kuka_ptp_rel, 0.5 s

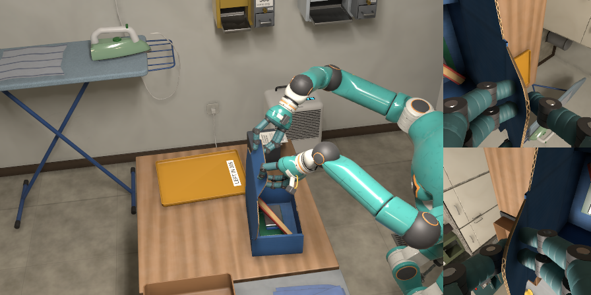R joints 126 66 -59 92 -98 70 55, 673 -97 1079, 65 37 -67, -74 7 -67, 2, tips 0 -11 146, 12 9 147, -12 7 147. L joints 134 64 -72 85 -86 61 42, 681 64 1087, 58 -47 -66, 73 -6 68, 7, tips 0 16 145, 12 -9 147, -12 -6 147. Torso joints 327. Base. Camera 930 1322 2197, -8 -79 -61, -99 13 -4

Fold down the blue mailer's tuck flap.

R: PTP_REL {A1 -0.09, A2 0.10, A3 -0.05, A4 0.37, A5 -0.49, A6 -0.26, A7 0.20}
R: GRIP(0.0)
R: SET_thumb({thumb_x 0.0, thumb_y 16.5, thumb_z -6.6})
R: SET_index({index_x 0.0, index_y -7.8, index_z -5.1})
R: SET_middle({middle_x 0.0, middle_y -7.0, middle_z -5.0})
L: PTP_REL {A1 0.01, A2 0.03, A3 0.00, A4 0.06, A5 0.00, A6 0.00, A7 0.03}
L: GRIP(0.0)
L: SET_thumb({thumb_x 0.0, thumb_y -17.0, thumb_z -6.3})
L: SET_index({index_x 0.0, index_y 14.4, index_z -5.4})
L: SET_middle({middle_x 0.0, middle_y 8.5, middle_z -4.6})
